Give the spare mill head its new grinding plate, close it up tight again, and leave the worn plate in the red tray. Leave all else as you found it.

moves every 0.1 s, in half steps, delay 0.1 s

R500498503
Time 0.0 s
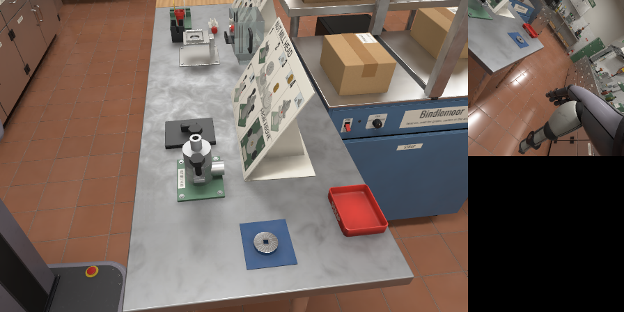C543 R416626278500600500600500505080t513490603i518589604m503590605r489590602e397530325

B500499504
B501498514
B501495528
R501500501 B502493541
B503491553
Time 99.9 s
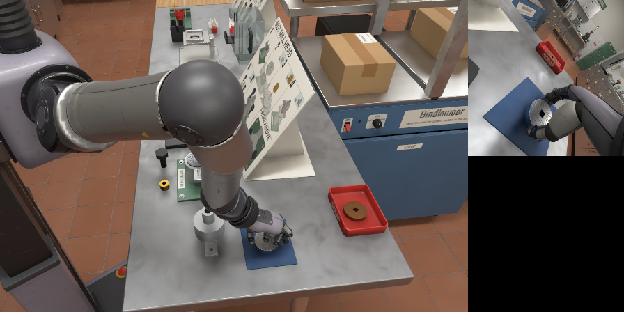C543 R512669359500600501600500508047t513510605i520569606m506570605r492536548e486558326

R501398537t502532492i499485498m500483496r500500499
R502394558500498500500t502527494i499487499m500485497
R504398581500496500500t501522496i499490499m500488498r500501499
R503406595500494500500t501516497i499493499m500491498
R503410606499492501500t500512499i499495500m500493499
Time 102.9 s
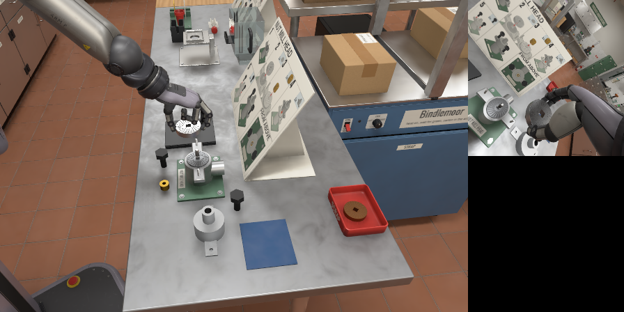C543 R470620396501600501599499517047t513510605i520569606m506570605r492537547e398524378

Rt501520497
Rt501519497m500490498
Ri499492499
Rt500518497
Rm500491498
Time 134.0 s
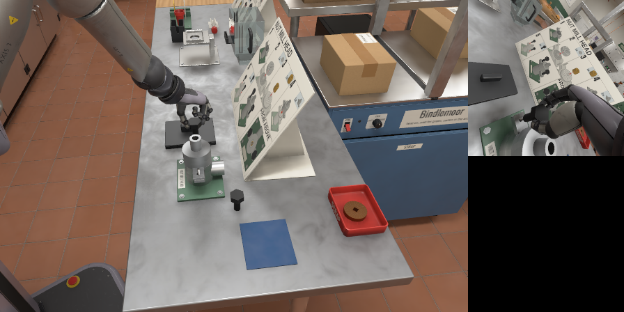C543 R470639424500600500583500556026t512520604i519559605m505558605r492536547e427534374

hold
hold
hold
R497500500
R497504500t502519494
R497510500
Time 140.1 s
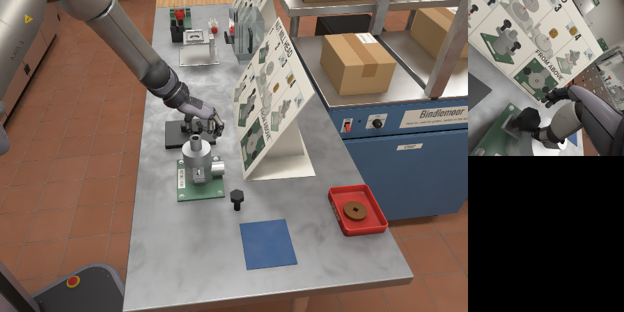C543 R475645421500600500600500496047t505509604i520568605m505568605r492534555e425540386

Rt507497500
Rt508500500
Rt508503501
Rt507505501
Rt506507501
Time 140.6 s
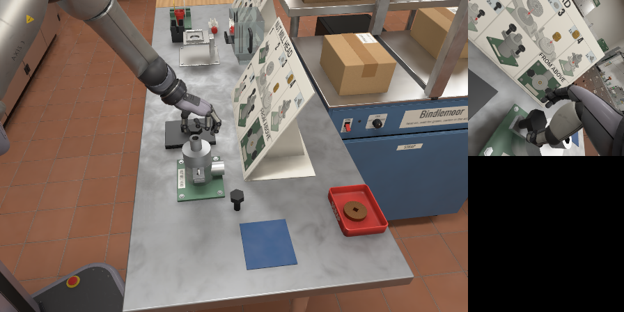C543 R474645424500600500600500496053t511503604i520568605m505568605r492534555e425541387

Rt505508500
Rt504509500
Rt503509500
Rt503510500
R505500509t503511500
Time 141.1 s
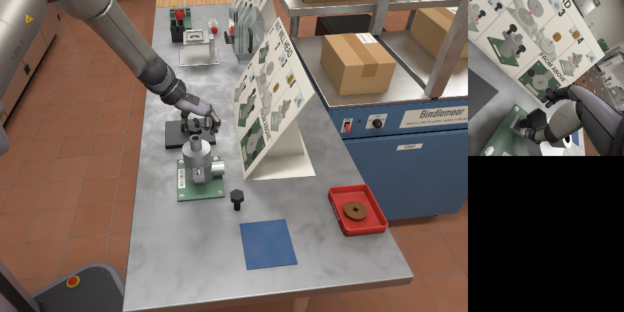C543 R473645424500600500600500496051t514505604i520568605m505568605r492534555e425541387

R506500519t502511500
R515500522t502512500
R523498522t501513500
R531500513t500513499
R537498502
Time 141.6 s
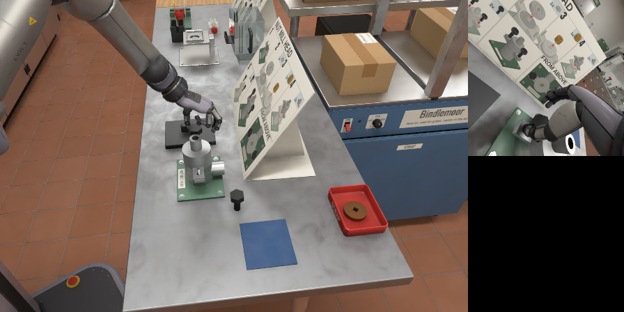C543 R475645427500600500600500496047t516509605i520568605m505568605r492534555e427543387

R535500487t497509499
R528500477t496506499
R517500471t494502500e503496492
R506498465t493498500e496490493
R494498464t493495500e490486495
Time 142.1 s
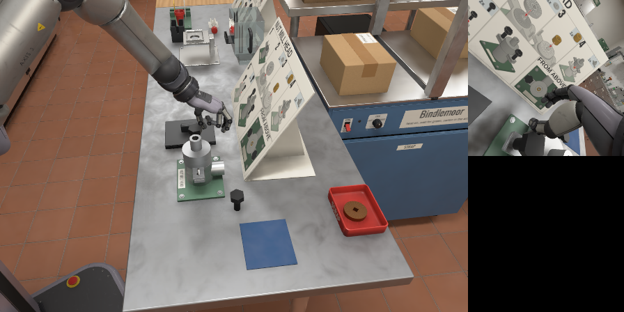C543 R481645426500600500600500496036t517520604i520568605m505568605r492534555e430543386

R483500467t494493500e486484497
R474500475t495490500e483486499
R465500486t496489500e481488503
R463500498t498488501e480490508
R463500510t501489501
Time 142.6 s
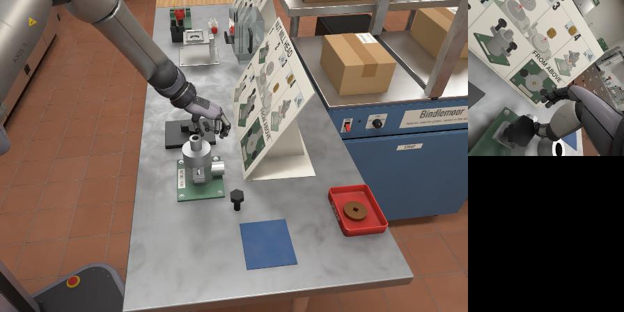C543 R479645420500600500600500496039t509517603i520568605m505568605r492534555e427541385

R469500523t503490501
R478500529t505493500
R489498532t506496500
R501500534t507499500
R514498530t507502501
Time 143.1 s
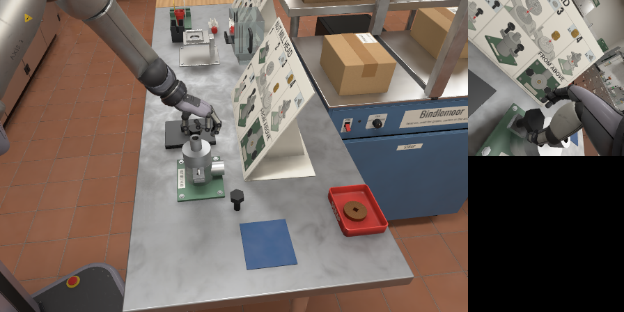C543 R474645423500600500600500496052t508504604i520568605m505568605r492534555e425541387

R522498524t507505501
R528500513t505507501
R532500503t503510500
R532500490t501511500
R528500477t499511500
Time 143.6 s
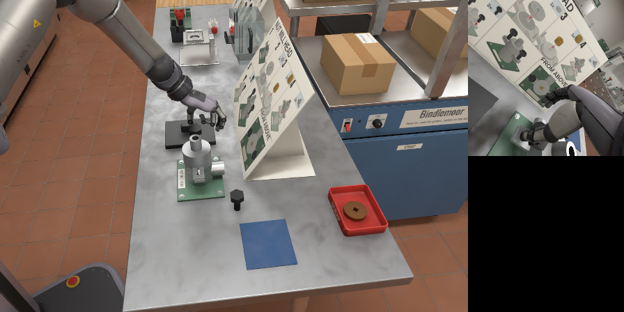C543 R477645428500600500600500496053t517503605i520568605m505568605r492534555e428543387

R517498468t496510500
R509498462t494508500
R495500462t492503500
R482500465t490499500
R471502475t490495500e479484503
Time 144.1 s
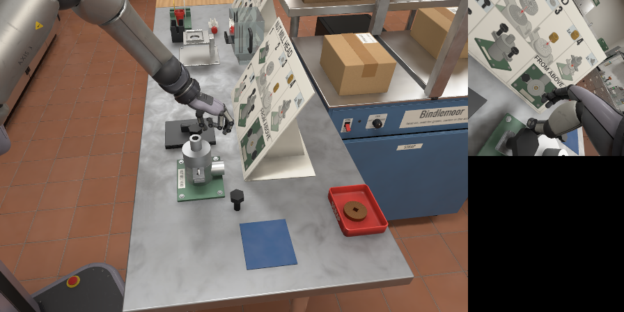C543 R481644422500600500600500496036t517520604i520568605m505568605r492534555e429542384

R464500484t492492500e476486509
R462500500t495489500e477490513
R464500511t499488500
R469500523t502489500
R478500529t504491500
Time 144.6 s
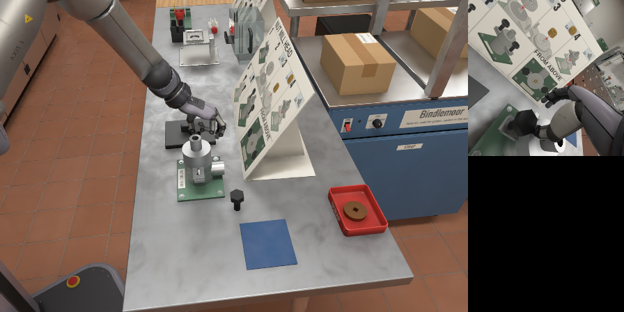C543 R475645421500600500600500496044t506512603i520568605m505568605r492534555e425540386

R490500534t506494501
R501500534t508498501
R516500529t508501501
R522500518t508504501
R500500500t507507501
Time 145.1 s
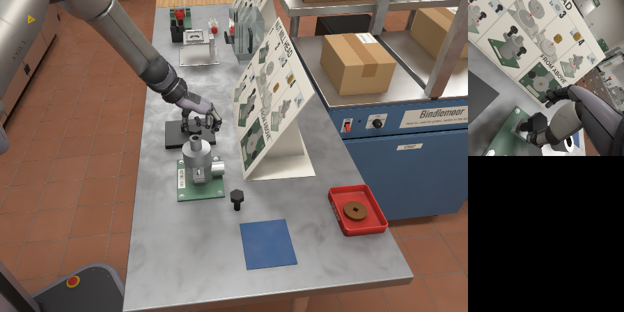C543 R474645426500600500600500496054t510502604i520568605m505568605r492534555e426542388

R467498482t504509501
R454498477t502511500
Rt499509500
Rt497503500
Rt497499500
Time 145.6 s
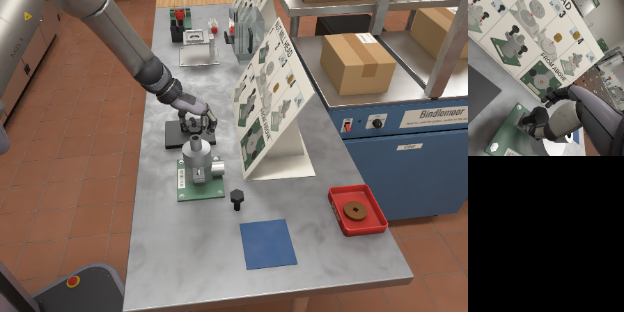C543 R471645424500600500600500496045t516511605i520568605m505568605r492534555e423540388

Rt497498500
hold
R497498500
R497498500500502500500
R499496501500490500500
R500496503501460499500e480490502
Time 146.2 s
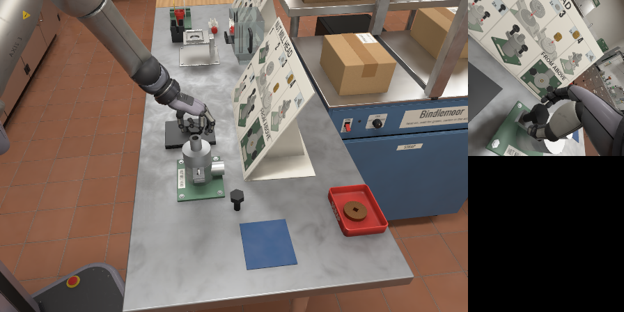C543 R470645424500600500600500496045t513510605i520568605m505568605r492534555e423540388

R499496501500428500500e507484472
R494496500500414500500
R494498497499426501500
R497500497499446501500t500507500i500493500m500493500
R499500499500472500500t500512500i500488500m500488500
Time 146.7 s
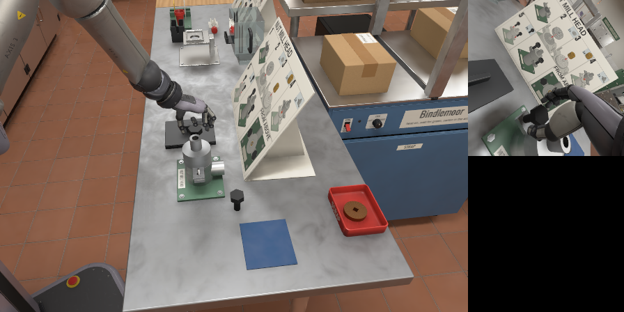C543 R470644424500600500592500539045t513511605i520568605m505568605r492534555e427537380

R496500501500490500500t500512500i500488500m500488500
R496498501500500500500t500508498i499496499m500496499
R494500500499514501500t502523493i498490497m499490496r500500498
R493500498497540503500t504536484i498482494m499483492e454498550
R490500498496564504500t505539481i498479493m499480491r500500497e452502557
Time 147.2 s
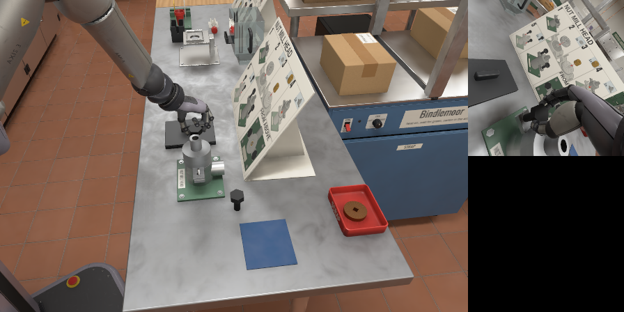C543 R470644424500600500589500545027t512520604i520559605m505560605r492534555e428537379

R490500498497586503500t506539480i497477492m499478490e465510551
R492500500499604501500r500500498e486520540
R494498500499616499500t506536482i497479493m501479491r500500498
R496498501499622499500t506533485i498480493m503484493r500500498
R497498503499624499500t505529488i497483495m503487495r500500498
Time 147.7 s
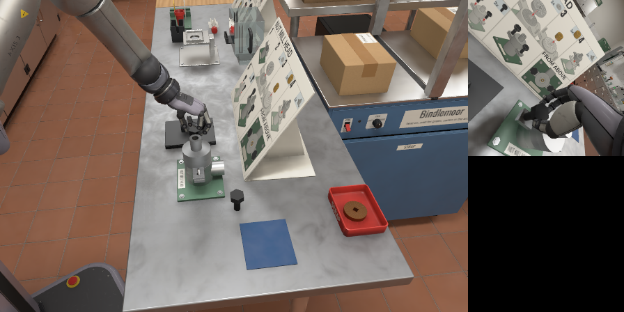C543 R469644424499600499598501480022t511523604i521559605m503557605r492534551e423541390

R500498503500626497500t506525490i496486496m501488495r500500498
R500498503501616499500t507521493i496489497m501490496r500501498
R501498501501598499500t508517495i497490498m501492497
R501498501500570500500t509515496i497491498m501493497e529540506
R500496500500540500500r500501499
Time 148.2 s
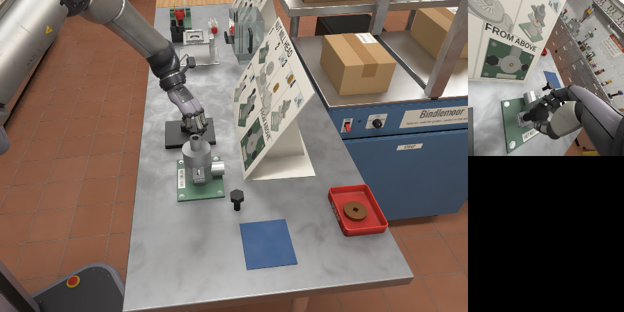C543 R469644424500600500556500417023t507522604i521558605m505558605r492535548e428551395

Rt511515497
Rt512518495i498490497m499491497
Rt513520494i498489497r499501499
R501498501
hold
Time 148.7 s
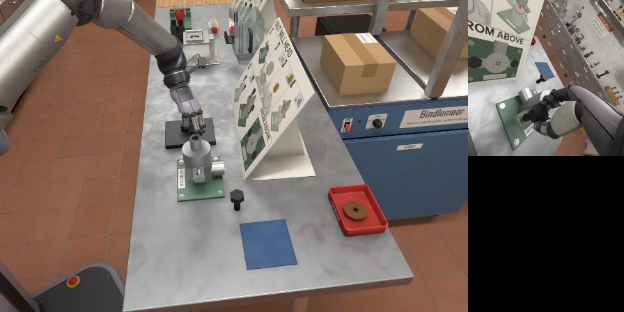C543 R469644424499600500546500411023t507522604i521558605m505557605r491536547e430553394

Rt511515496i498491498m500494498
Rt504505499i499497499m500498499
Rt500499500i500501500m500501500
Rt500498500i500502500m500502500
Rt501497500i500503500m500503500
R500498500t501496500i500504500m500504500
Rt504491500i500507500m500509500r501499504
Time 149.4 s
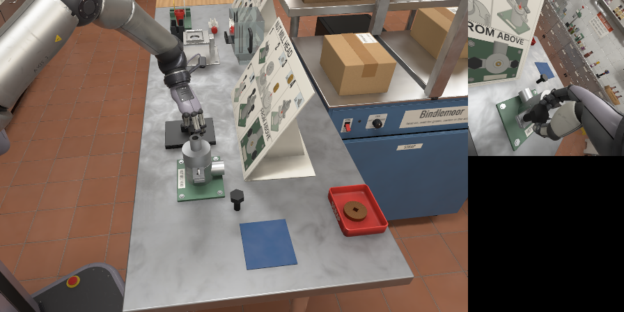C543 R470644424500600500545500411030t507518604i521562605m505561605r491536547e430553394

Rt504493500i499505500m500510500
Rt504496500m500510500r500499504
Rm500508500r500499505
Rt502500501m500507501
Rr500499504
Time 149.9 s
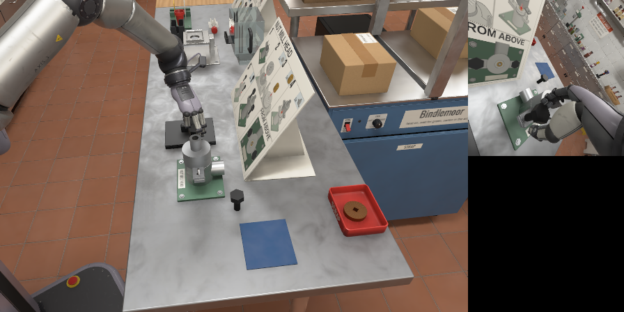C543 R470644425500600500546500411043t512512604i520566605m506568605r492534554e430553395

hold
Rm499505500
Rm499505500
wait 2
R499498493497502503500
R499498493497498506500
R497500494497464506500
R493500495500422506500m499504500
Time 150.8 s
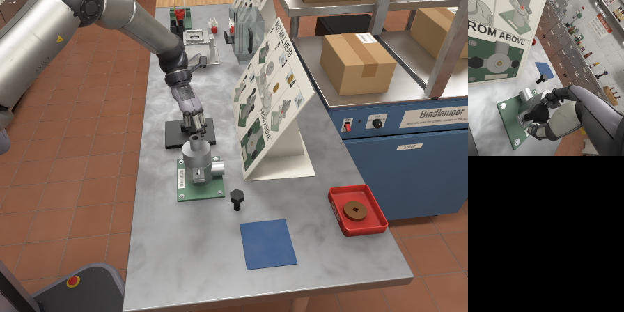C543 R470644425498600498549500413043t512512605i520566605m506569605r492534556e430553394

R493500495503390506500
R492498497503376506500m500498500e482438457
R492498497503372506500m500495500e484442455
R492500497504372504500
R497498500506372503500m500497500
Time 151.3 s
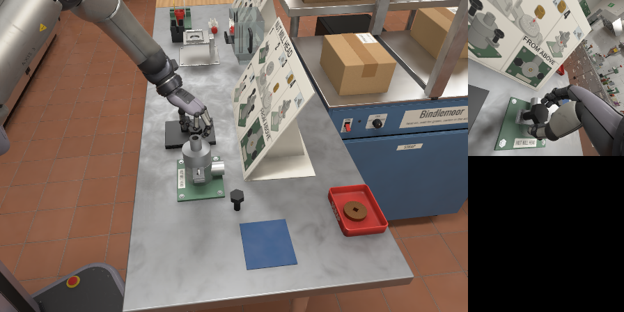C543 R469644424496600497597503476043t512512605i520566605m505568605r492534556e427542386

R499498501506376503500
R500498500504400502500
R499500499503430500500t500504500i500496500m500496500
R499500499503462497500t500512500i500489500m500488500
R499498501506484495500t501510499i500495500m500495499r500500499
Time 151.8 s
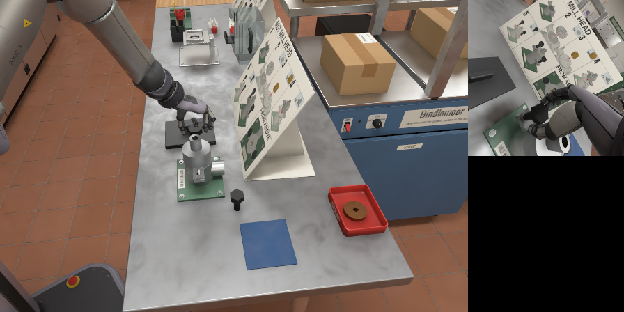C543 R470644424497600498593503537038t513514605i520564605m505565605r492534556e429538379

R499498501503498494500t500502500i500498500m500498500r501500500
R496498501503510497500t500507498i500495499m500495498
R496498501501544499500t502524493i499486497m500486496r500500498
R494500500500576500500t504538483i498479493m499480492e468506551
R494498500497592500500t506541479i497477492m499478490r499500497
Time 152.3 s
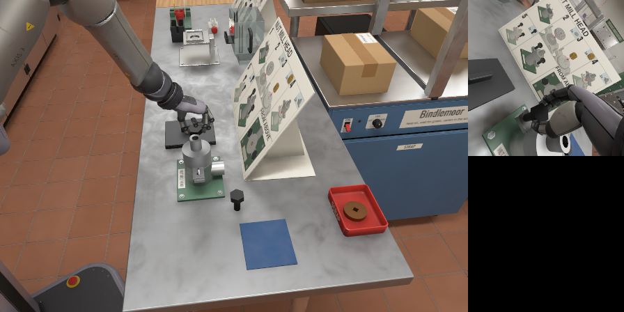C543 R470644424499600500597501523024t510521604i521558605m505559605r492534554e429538380

R496498501499590499500r500500498
R499498501500582500500t511536482i495480493m501482492r500500498
R497498500500578500500t513531487i495484495m501484494r500500498
R496498498500576500500t516525491i496488496m500487495r500500498
R496498498499576501500t518518495i497491497m500491497r500500498
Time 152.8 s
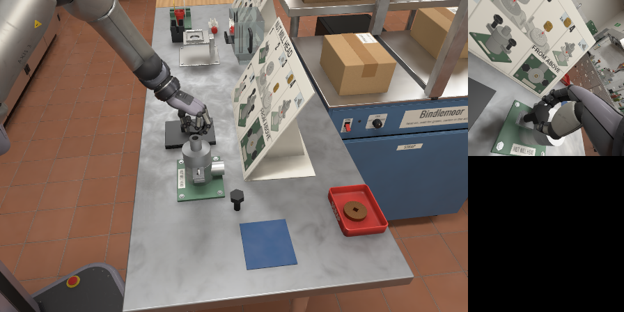C543 R470644424500600500594500466021t503523603i522556605m505557605r492534551e428543387

R496498498499576501500t517513497i497493498m500493498r500500498
R497496500500574500500t515509499i497494499m500495499r500501498
R497496503500562500500t514506500i497495499m499496499
R497498503500546500500t513505500i497496499m499497499r500501499e503522519
R497498503500534500500t513505500r500501500
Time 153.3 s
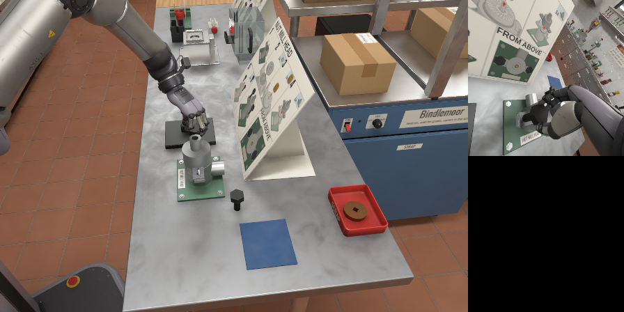C543 R470644424500600500571500430023t503522603i522558606m505557605r492535548e430548390

R500498506500528500500t513507499i498493498
R502498509501526499500t514511498i499492498m500496499
R505498509501526499500t515516496i499489497m500494498
R505498509501530499500t516517495i498488497m500494498r500501499
R507498507501532499500t509516496i499489498m500493498
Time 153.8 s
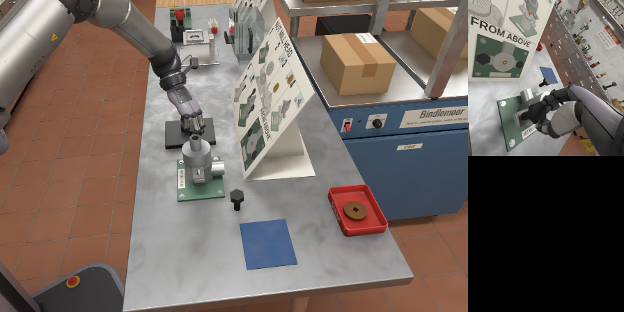C543 R469644423499600499554500416018t505525603i520558605m505554604r492536548e431551393

R507498507501524499500t509513497i499490498m500495499
R507498507t509510498i499491498m499496499
Rt510506499i498493498m499497499
Rt510504500i498494499m499498499
Rt511502501i499495499m500499500
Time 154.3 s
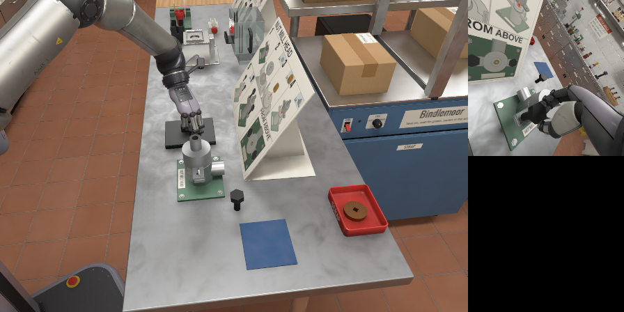C543 R469644423499600498546499411018t502526603i520558606m506554605r492536547e431553393

Rt511501501i499496499m499500500r500499501
R500500503500500500500r500499502
Rr500499503
hold
Rr500499502
R499498501500500500500
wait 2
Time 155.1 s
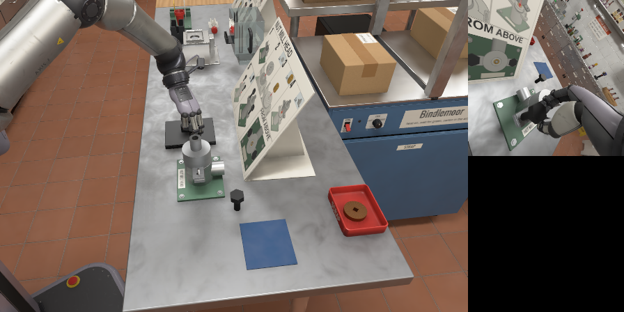C543 R469644423499600497546498411018t503525603i520558606m506554605r492535551e431553394

hold
R499498501500500500500
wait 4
Rt508500500i499496499m500502500
Rt508497501i499499500m500505501r500500502
Rt508491501i500504500m500510501r500500504
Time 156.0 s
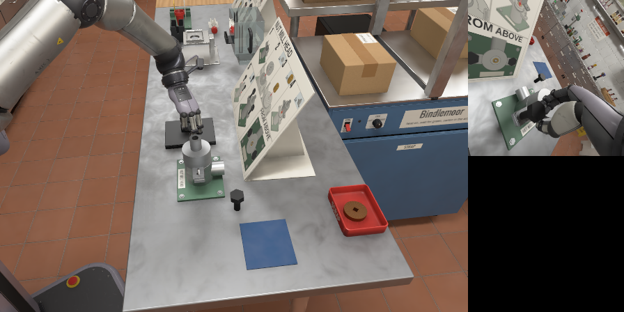C543 R468644423498600496547497412019t505525603i520559606m505553604r492534551e431554394

Rt507490501i500505499m500512501r500499504
Rt506491501i500505499m501511501
Rt502495500m501510500r500500501
Rt500498500m501510500
R502500493i499500500m500509500
